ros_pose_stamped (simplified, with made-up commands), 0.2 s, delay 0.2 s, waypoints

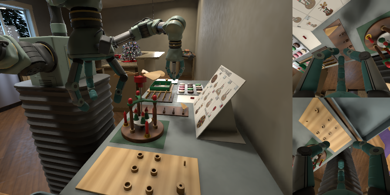R 420 -365 286, 1 -2 -100, -95 -32 -1, 67, tips 0 -42 147, 36 21 146, -37 21 147. L 560 141 236, -1 18 -98, -1 -98 -18, 14, tips 0 15 147, 13 -7 147, -14 -8 147. Base. Camera 614 -659 401, -24 91 -33, 97 24 -4
right_pose: {position: {x: 0.4202, y: -0.3652, z: 0.2859}, orientation: {x: 0.811, y: -0.585, z: 0.011, w: 0.004}}
right_gripper: {position: 0.0675}
right_thumb: {thumb_x: 0.0000, thumb_y: -0.0418, thumb_z: 0.1467}
right_index: {index_x: 0.0359, index_y: 0.0209, index_z: 0.1462}
right_middle: {middle_x: -0.0365, middle_y: 0.0206, middle_z: 0.1468}
left_pose: {position: {x: 0.5599, y: 0.1415, z: 0.2358}, orientation: {x: -0.996, y: 0.006, z: 0.007, w: 0.091}}
left_gripper: {position: 0.0142}
left_thumb: {thumb_x: 0.0000, thumb_y: 0.0148, thumb_z: 0.1469}
left_index: {index_x: 0.0132, index_y: -0.0072, index_z: 0.1469}
left_middle: {middle_x: -0.0135, middle_y: -0.0076, middle_z: 0.1470}
base: {forward: 0.0000, left: 0.0000, turn_left: 0.000}

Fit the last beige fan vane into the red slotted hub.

right_pose: {position: {x: 0.4195, y: -0.3648, z: 0.2863}, orientation: {x: 0.811, y: -0.585, z: 0.009, w: 0.006}}
right_gripper: {position: 0.0685}
right_thumb: {thumb_x: 0.0000, thumb_y: -0.0424, thumb_z: 0.1467}
right_index: {index_x: 0.0370, index_y: 0.0217, index_z: 0.1463}
right_middle: {middle_x: -0.0368, middle_y: 0.0208, middle_z: 0.1469}
left_pose: {position: {x: 0.6157, y: 0.1657, z: 0.1358}, orientation: {x: -0.996, y: 0.001, z: -0.002, w: 0.086}}
left_gripper: {position: 0.0151}
left_thumb: {thumb_x: 0.0000, thumb_y: 0.0154, thumb_z: 0.1469}
left_index: {index_x: 0.0130, index_y: -0.0070, index_z: 0.1470}
left_middle: {middle_x: -0.0128, middle_y: -0.0072, middle_z: 0.1470}
base: {forward: -0.0001, left: -0.0001, turn_left: 0.000}
